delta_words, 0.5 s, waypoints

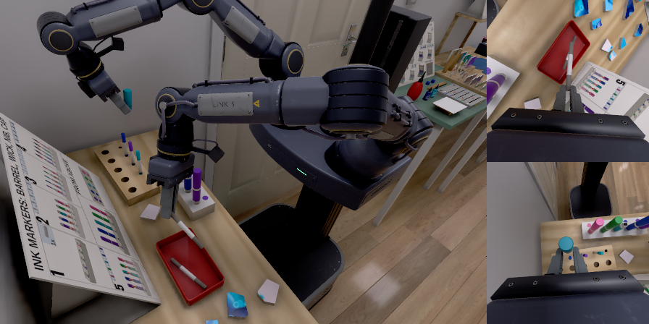R -267 440 694, 38 88 27, 58 0 -81, 19. L -99 505 409, -5 91 -41, -31 -41 -86, 8. Base. Camera 631, 8 65 76, 99 -12 0

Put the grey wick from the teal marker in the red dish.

R right 0 close 19 L right 18 down 24 near 34 tipnear 4 cw 8 tipright 11 close 8 B500500500
